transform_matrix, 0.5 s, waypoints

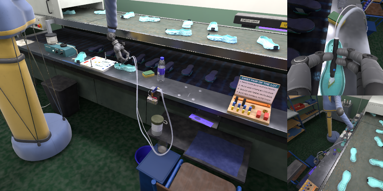R 256 -883 840, -31 -55 -78, -88 47 2, 6, tips 0 -16 158, 15 13 159, -15 12 160. Base. Camera -1419 -1101 1562, 83 3 -55, 4 -100 1
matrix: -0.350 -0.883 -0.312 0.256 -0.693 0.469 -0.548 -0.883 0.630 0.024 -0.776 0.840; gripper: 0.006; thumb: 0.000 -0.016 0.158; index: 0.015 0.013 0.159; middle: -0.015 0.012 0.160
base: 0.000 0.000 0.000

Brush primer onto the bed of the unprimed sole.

matrix: -0.348 -0.884 -0.311 0.221 -0.693 0.466 -0.550 -0.939 0.632 0.024 -0.775 0.841; gripper: 0.000; thumb: 0.000 0.002 0.146; index: 0.015 -0.003 0.149; middle: -0.015 0.000 0.154
